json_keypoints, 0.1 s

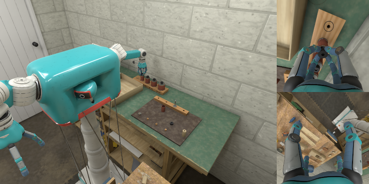R 298 -379 454, 1 -9 -100, 2 100 -9, 126, tips 0 -73 123, 72 0 123, 0 72 123, -72 0 123. L -162 739 102, 0 1 -100, -89 45 0, 19, tips 0 15 123, 16 0 123, 0 -17 124, -17 0 123. Base. Camera 775 -360 901, -55 61 -58, 75 66 -1
{"right": {"points": [296.4, -368.8, 573.7, 295.9, -452.1, 460.6, 299.1, -306.6, 447.8], "thumb": [0.0, -72.6, 123.2], "index": [72.5, 0.0, 123.2], "middle": [0.0, 72.4, 123.3], "ring": [-72.4, 0.0, 123.2]}, "left": {"points": [-161.8, 738.7, 221.9, -179.4, 748.2, 102.0, -144.4, 730.6, 101.8], "thumb": [0.0, 15.4, 123.4], "index": [15.6, 0.0, 122.9], "middle": [0.0, -17.3, 123.6], "ring": [-17.2, 0.0, 123.4]}, "base": [0.0, 0.0, 0.000]}

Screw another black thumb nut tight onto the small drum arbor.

{"right": {"points": [296.8, -368.5, 573.8, 296.2, -451.8, 460.6, 299.4, -306.3, 447.8]}, "left": {"points": [-162.5, 738.8, 221.1, -169.1, 749.3, 101.1, -154.3, 730.0, 101.0], "thumb": [0.0, 5.0, 118.3], "index": [2.0, 0.0, 116.4], "middle": [-1.0, -1.1, 116.1], "ring": [-1.2, 0.0, 115.9]}, "base": [0.1, 0.0, 0.000]}
